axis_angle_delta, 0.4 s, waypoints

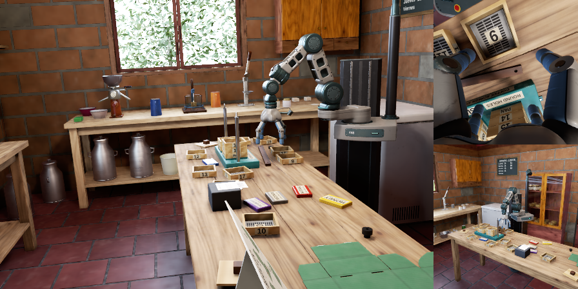R 325 -393 130, 1 -1 -100, 80 -60 1, 145, tips 0 -82 157, 82 0 158, 0 82 158, -82 0 158. Base. Camera 2233 138 567, -89 -39 -22, -39 92 -5

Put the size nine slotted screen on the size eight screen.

position: -4.2 7.7 -6.0; rotation: 0.06 0.12 -0.99 1.8; gripper: 14.6; index: 0.0 0.0 0.0; middle: 0.0 0.1 0.0
base: 0.0 0.0 0.0
